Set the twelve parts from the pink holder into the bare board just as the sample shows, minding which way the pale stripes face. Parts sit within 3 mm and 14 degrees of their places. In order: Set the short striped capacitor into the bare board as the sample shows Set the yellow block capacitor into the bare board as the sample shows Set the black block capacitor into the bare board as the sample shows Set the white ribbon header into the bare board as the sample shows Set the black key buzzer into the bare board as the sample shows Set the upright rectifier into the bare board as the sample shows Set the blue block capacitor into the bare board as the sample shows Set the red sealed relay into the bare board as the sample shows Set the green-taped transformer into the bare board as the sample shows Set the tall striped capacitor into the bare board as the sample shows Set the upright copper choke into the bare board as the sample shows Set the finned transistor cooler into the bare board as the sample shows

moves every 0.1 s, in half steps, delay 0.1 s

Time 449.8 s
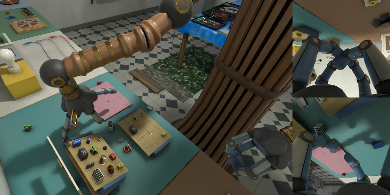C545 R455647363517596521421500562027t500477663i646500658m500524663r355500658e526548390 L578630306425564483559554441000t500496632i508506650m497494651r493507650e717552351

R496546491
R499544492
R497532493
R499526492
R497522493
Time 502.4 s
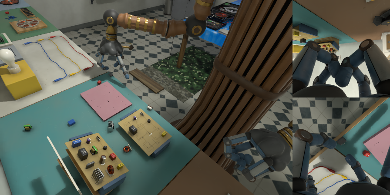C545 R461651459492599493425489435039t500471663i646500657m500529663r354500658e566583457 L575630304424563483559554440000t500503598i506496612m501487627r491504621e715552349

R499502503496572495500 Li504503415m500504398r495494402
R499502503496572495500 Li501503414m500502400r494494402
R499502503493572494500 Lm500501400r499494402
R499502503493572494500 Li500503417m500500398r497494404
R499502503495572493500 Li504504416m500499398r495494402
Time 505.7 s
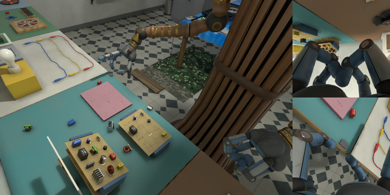C545 R466658461445566450433500574039t500471663i646500657m500529663r354500657e596580470 L575630304424563483559554440000t500503598i506496611m501487627r491504621e714552349

R500514504477500524500 Li504504416r494494402
R498514505472500528500 Li503503417m500500398r499494402
R495514504473500530500 Li500503416r497494404
R493514503474500532500 Li501503414m500505398r495494402
R495516504473500530500 Li504504416m500503400r494494402
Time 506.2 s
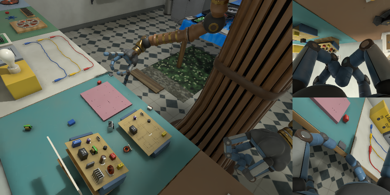C545 R465659462432539438432500574039t500471663i646500657m500529663r354500657e591581467 L575630304424563483559554440000t500503598i506496612m501487627r491504621e714552349

R495516504473500530500 Li503503417m500502400r499494402
R494514502476500527500 Li504503416m500500398r497494404
R490514497480500521500 Li504504417r495494402
R483512489488500513500 Li504503415m500505398
R478510483496498506500 Li505503415m500504398r499494402
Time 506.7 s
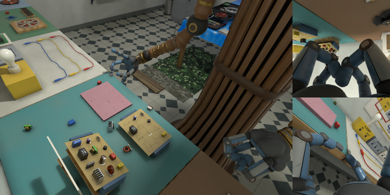C545 R464661462426504433433500574039t500471663i646500657m500529663r354500657e566583462 L575630304424563483559554440000t500503598i506496611m501487627r491504621e714552349

R485510489 Li500504415m500502400r497494404
R494510496 Li503504415m500501400r495494402
Li504503416m500500398r494494402
R498508501499500498500 Li501503415m500499398r499494402
Rt500503500m500497500 Li504504417m500505398r497494404
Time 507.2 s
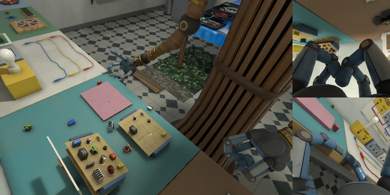C545 R461661459426500433433499574039t500471663i646500657m500529663r354500657e559582461 L575630304424563483559554440000t500503598i506496611m501487627r491504621e715552349

Rt500506500m500494500 Li504503415m500502400r495494402
Li500503417
Rt500505499m500494499 Li504503415m500500398r499494402
Rt500505499m500494499 Li503503417m500499398r497494404
Rt500505500m500494500 Lm500505398r495494402
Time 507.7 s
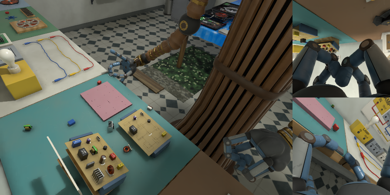C545 R461661459426500433433500574027t500477663i646500657m500523663r354500657e559582461 L575630304424563483559554440000t500503598i506496612m501487627r491504621e714552349

Rt500505500m500495500 Li505503415m500502400
Rt500502500m500498500 Li504504417r499494402
Rt500502498i499500501m500496497r501500501 Li503503418m500500398r497494404
Rt500503496i495500505m500493494r506500505 Li500503417r495494402
Rt500505496i493500506m500491493r507500506 Li501504415m500505398r494494403
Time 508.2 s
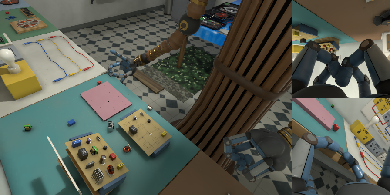C545 R461661459426500433433500574019t500481664i646500658m500520664r354500658e559582461 L575630304424563483559554440000t500503598i506496611m501487627r491504621e715552349

Ri492500507r508500506 Li503503417m500503400r499494402
Rt500506496i491500507r508500506 Li504503415m500502400r497494404
Ri493500505r508500506 Li502503417m500500398r495494402
Ri494500504r508500505 Li500503417
Ri496500503r508500505 Li501503415m500505398r499494402
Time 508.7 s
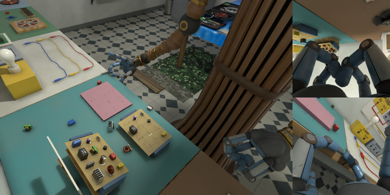C545 R461661459426500433433500574019t500481663i633500668m500519663r366500667e559582461 L575630304424563483559554440000t500503598i506496611m501487627r491504621e715552349

Ri495500503r508500505 Li504504417m500504398r497494404
Ri496500502r508500505 Li505503415m500502400r495494402
R499508503i498500501r509500505 Li502504417m500501400
Ri497500502 Li504504416m500500398r499494402
Ri495500502 Li503503417m500499398r497494404
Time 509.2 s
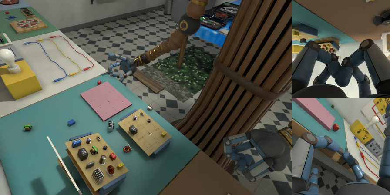C545 R461661460426500433433500574019t500481663i626500672m500519663r378500675e559582461 L575630304424563483559554440000t500503598i506496611m501487627r491504621e715552349

Ri497500502r503500501 Li504503416m500504398r495494402
Ri498500501 Li501503415m500502400r494494403
R496506501i497500501r502500501 Lr499494402
R496498501i499500500 Li500503417m500500398r497494404
R499488503503500497500i498500501 Li504504416m500499398r495494402
R499476498508500493500i496500501 Li503503418m500505398
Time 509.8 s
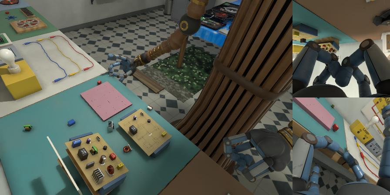C545 R461661460426501433433500574019t500481663i620500675m500519663r384500677e561583461 L575630304424563483559554440000t500503598i506496611m501487627r491504621e715552349

R501470491512500487500 Li501504415m500502400r499494402
R500472483518500480500 Li503504415r497494404
R501476480521500477500i499500501e623484529 Li503503417m500500398r495494402
R500476478524502473500e610480530 Li504503415
R499476477527502470500e598476537 Li502504417m500505398r499494402
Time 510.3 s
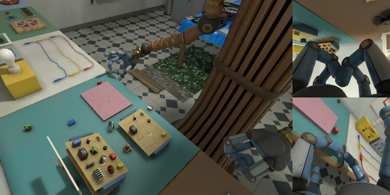C545 R462654457428522434432500573019t500481663i616500676m500519663r384500677e587582467 L575630304424563483559554440000t500503598i506496611m501487627r491504621e715552349

R501474474529500469500e580476540 Li502503418m500503400r497494404
R499476477529500469500 Li500503417m500502400r495494402
R499478475531498471500 Li501504415m500500398r494494403
R499480470532496472500 Li503503418r499494402
R499484464534494472500 Li504503416m500505398r497494404
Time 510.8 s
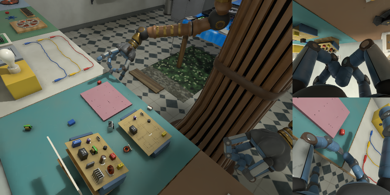C545 R463647451440559445432498573019t500481663i616500677m500519663r384500677e599578474 L575630304424563483559554440000t500503598i506496611m501487627r491504621e714552349

R499488460536492471500 Li502503418m500504398r495494402
R500490455537488473500 Li504504417m500502400r494494403
R500492451537484475500 Li501504414m500501400r499494402
R499494447537482473500 Li501503415m500500398r497494404
R500496444536480471500 Li503503418m500499398r495494402
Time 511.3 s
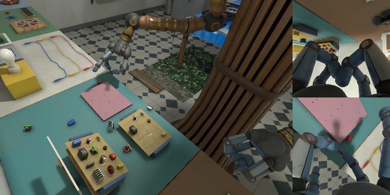C545 R464643440462586466424492565018t500481663i616500677m500519663r384500677e590581471 L575630304424563483559554440000t500503598i506496611m501487627r491504621e714552349

R502498439536476471500 Li503503417m500504398r494494403
R503496437535474469500 Li505503415m500502400r499494402
R510494425535470469500 Li504504417r497494404
R518492414531466471500 Li501503415m500500398r495494402
R531492404520460479500 Li503503417m500499398r494494403
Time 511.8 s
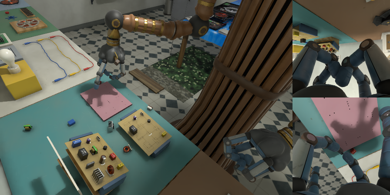C545 R467641423490599492410494543018t500481663i616500677m500519663r384500677e568583456 L575630304424563483559554440000t500503598i506496611m501487627r491504621e715552349

R544494399508458488500 Li504503416m500505398r499494402
R552500398502458495500 Li501503415m500502400r497494404
R552502398499456498500 Li504504417r495494402
R552504398499456496500 Li501504414m500500398r494494403
R552506396499458496500 Li501503415r499494402
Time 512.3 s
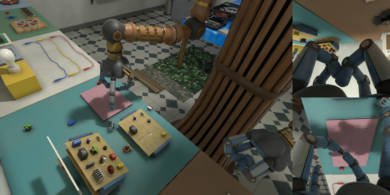C545 R480638396499600501400499504018t500481663i616500677m500519663r384500677e563583448 L575630304424563483559554440000t500503598i506496611m501487627r491504621e715552350

R549506395499458498500 Li503503418m500505398r497494404
R550506397499458498500 Li503503417m500503400r495494402
R551506399497458499500 Li505503415m500502400r494494403
R551508399497458499500 Li504504417m500500398r499494402
R549514401497458499500 Li501504415r497494404
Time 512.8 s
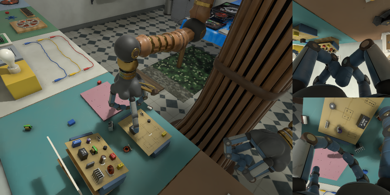C545 R495638368500600501407501464018t500481663i616500677m500519663r384500677e560582440 L575630304424563483559554440000t500503598i506496611m501487627r491504621e715552349

R547522406499460496500t500506495m500492495 Li503503417m500505398r495494402
R539530418499468496500 Li501503415m500504398r494494403
R530536435497474499500 Li505503415m500502400r499494402
R517542461497484499500 Li502504417m500501400r497494404
R505540485497494499500 Li504504416m500500398r495494402
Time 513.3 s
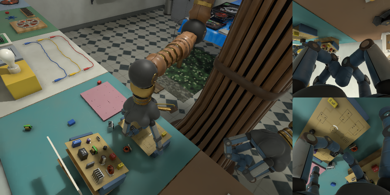C545 R508644344501600502425502434019t500481663i616500677m500520664r384500677e557579429 L575630304424563483559554440000t500503598i506496611m501487627r491504621e715552350

R499526496 Li503503417m500499398r494494403
R496512500498500501500 Li504503416m500505398r499494403
Li501503415m500502400r497494404
Lm500501400r495494402
R497504499 Li500504417m500500398r494494403
